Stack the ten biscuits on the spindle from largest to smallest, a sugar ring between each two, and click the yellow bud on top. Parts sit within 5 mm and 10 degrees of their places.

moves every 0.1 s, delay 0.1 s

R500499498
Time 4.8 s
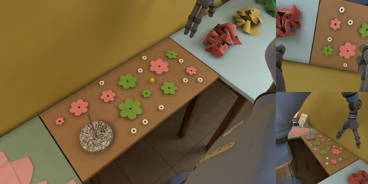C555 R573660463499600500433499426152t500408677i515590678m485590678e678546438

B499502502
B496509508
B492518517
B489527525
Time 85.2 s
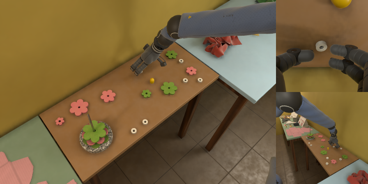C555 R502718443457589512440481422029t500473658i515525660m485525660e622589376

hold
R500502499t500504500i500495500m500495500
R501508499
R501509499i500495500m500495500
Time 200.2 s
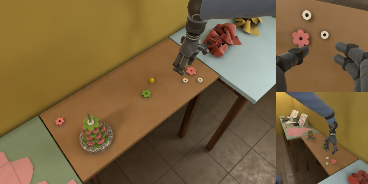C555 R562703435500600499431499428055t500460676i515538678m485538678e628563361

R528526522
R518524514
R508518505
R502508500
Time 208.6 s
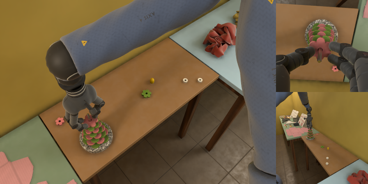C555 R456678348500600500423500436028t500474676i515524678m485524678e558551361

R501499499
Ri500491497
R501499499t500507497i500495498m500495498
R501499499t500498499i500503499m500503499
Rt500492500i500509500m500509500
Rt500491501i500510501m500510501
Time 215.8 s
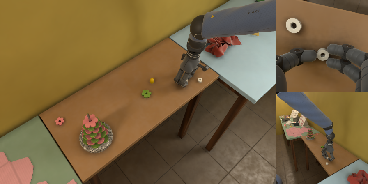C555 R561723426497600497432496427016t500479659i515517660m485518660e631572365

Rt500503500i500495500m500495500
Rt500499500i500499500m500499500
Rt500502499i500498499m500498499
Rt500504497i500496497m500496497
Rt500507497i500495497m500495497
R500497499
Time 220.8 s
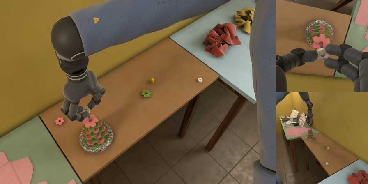C555 R457667349495600493432492427012t500481658i515515660m485515660e568552363

R501509498
R500506498499500501500
R501506498
R501506499
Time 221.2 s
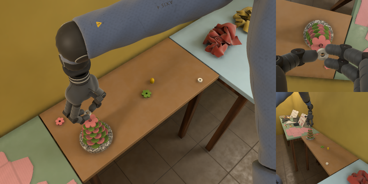C555 R457671349495599491432490427012t500481658i515515660m485515660e568555365

R501507499
R501509498
R501511498
R501514499
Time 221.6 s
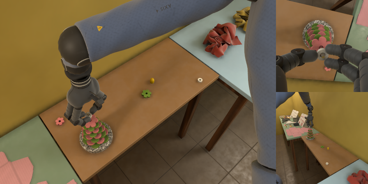C555 R457675349495599491432490427012t500481658i515515660m485515660e567557367

R501516499
R501513499
R501509499
R501504499
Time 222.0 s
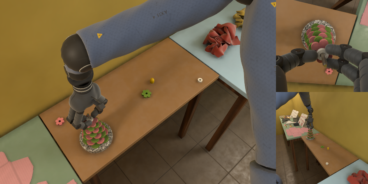C555 R457682349495599491432490427012t500481658i515515660m485515660e566560368

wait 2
R501499499t500505498i500494496m500496498
R501500499t500502500i500498499m500499500
Rt500499500i500501500m500501500
Rt500497500i500502500m500502500
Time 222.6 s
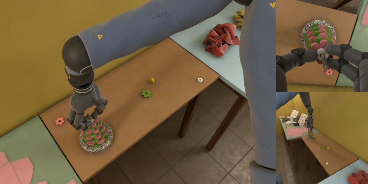C555 R457682349494599491432490427013t500481658i515515660m485516660e566560369

R501499499t500496500i500504500m500504500
R501496499t500495500i500505500m500505500
R501487499t500487502i500514500m500513500
R501476498t500484504i500518502m500517502
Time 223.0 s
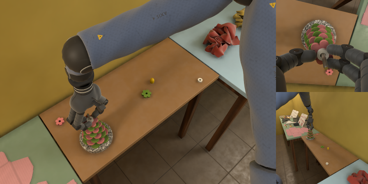C555 R457682349495599491432490427021t500476658i515519660m485520660e566560368

R501462498t500488502i500515502
R501452500t500494501
R506451505
R513460511
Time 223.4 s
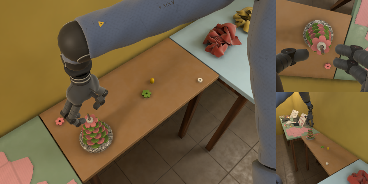C555 R457665349494599491432489427050t500463661i515535662m485535662e572552364

R522486522501501499500
R530512530501502498500e521511508
R532528532501502498500e521519513
R532532532502502498500e521522515
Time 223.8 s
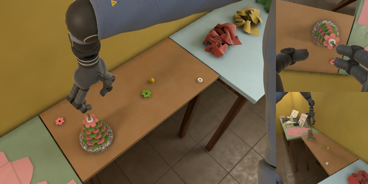C555 R467663360495600492431490428051t500462661i515536662m485536662e582555366

R532532530502503499500e520522514
R532532529503503499500e520522513
R531532530503502499500e518522511
R531533530502502498500e517520510
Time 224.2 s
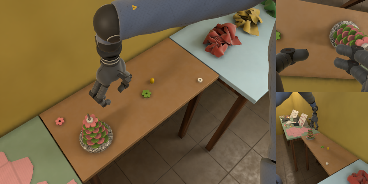C555 R480677373496600494428493431051t500462661i515536662m485536662e592565371

R531533530502503498500e516518508
R531533530503503499500e515516507
R531533530503503499500
R531532530503502499500
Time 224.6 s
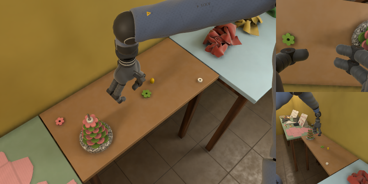C555 R494692387497600496425495434051t500462661i515536662m485536662e600571374

R530532529502502499500
R530533529502502499500
R527535526502502499500
R522535521502502499500
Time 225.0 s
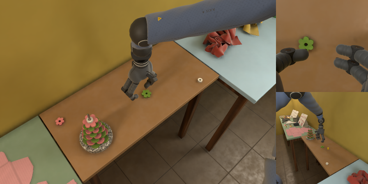C555 R506707400499600498423498436051t500462661i515536662m485536662e605576375

R514530513
R506521505
R503509500
R501501499
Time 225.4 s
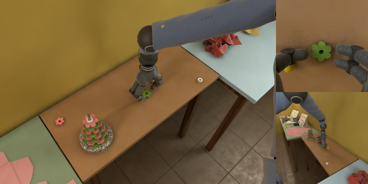C555 R511720405500600499423499437051t500462661i515536662m485536662e605580377

hold
hold
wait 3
R500498498
hold
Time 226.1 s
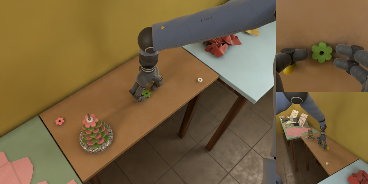C555 R511720405499600499422499437051t500462661i515536662m485536662e604580377

hold
hold
R501503500t500510498i500492498m500492498
R500507500t500513498i500488498m500488498
R500506500
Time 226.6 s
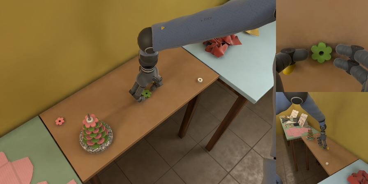C555 R511721405499600499422499437044t500466660i515533662m485533661e604581378

Rt500507499m500494499
Rt500503498i500498499m500498499
Rt500506497i500496498m500496498
Rt500509495i500494497m500494497
hold
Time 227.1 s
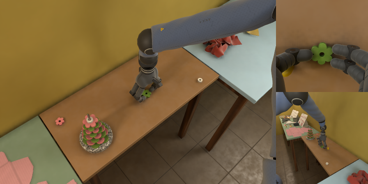C555 R511722406499600499422499437036t500471659i515529661m485529660e604582378

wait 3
R501498498
R499489497
R496477494500499500500
R489466486500498500500e497487495
R481460478500496500500
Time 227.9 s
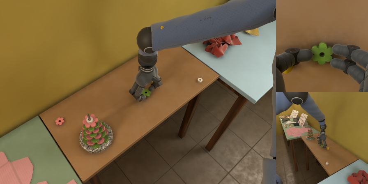C555 R509716404499600499423499436036t500471660i515529661m485529660e604578376

R475460472500493500500
R472463469500491500500
R471463468500490500500
R471463468499490500500e479487496
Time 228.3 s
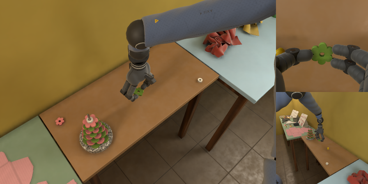C555 R498699392499600500431499428036t500471660i515529661m485529660e599572375

R471463468499490500500
R470463467499490500500
R471463467499489500500
R471464467499489500500
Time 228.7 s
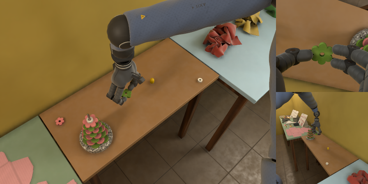C555 R485684378500600500442500418036t500471660i515529661m485529660e589563371

R471464467499490500500
R470465467499490500500
R468468465499490501500e470475482
R467473464499491501500e469478482
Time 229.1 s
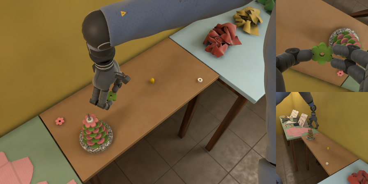C555 R472669364500600500456500410036t500471660i515529661m485529660e577551363

R466482463499493501500
R469493466499495500500
R480505477
R492512489500499501500
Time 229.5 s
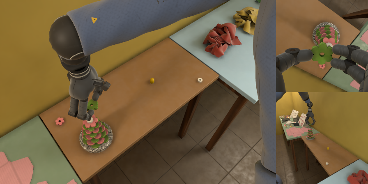C555 R458664350501600500465500406036t500471660i515529661m485529660e563545357

R499510497
hold
hold
R501498499
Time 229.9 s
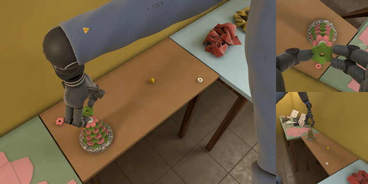C555 R457668348500600500465499406036t500471660i515529661m485529660e562547358

R501499499
R501502499
R501505500
R501506500
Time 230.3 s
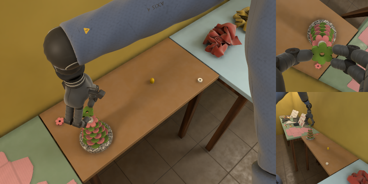C555 R456669349500600499465499406036t500471660i515529661m485529660e562548359

R501506499
R501505498
R501505499
R500506499
